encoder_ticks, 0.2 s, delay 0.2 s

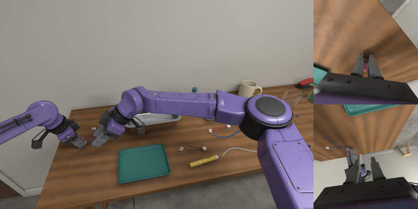R joints 103 20 79 87 113 52 131, 513 119 125, 0 71 -71, -100 1 0, 30. L joints 101 48 72 86 -53 -79 -4, 593 222 26, 13 -22 -97, 88 48 1, 16. Torso joints 679. Base. Head -11 39. Camera 135 -17 556, 76 -15 -63, -20 -98 0
3216,2277,2947,3040,3334,2639,3535,30,3197,2594,2868,3030,1445,1144,1999,16,679,0,0,2048,1920,2490

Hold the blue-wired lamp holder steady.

3156,2220,2937,2956,3332,2617,3497,30,3183,2626,2893,3081,1493,1090,1812,12,679,0,0,2048,1920,2490
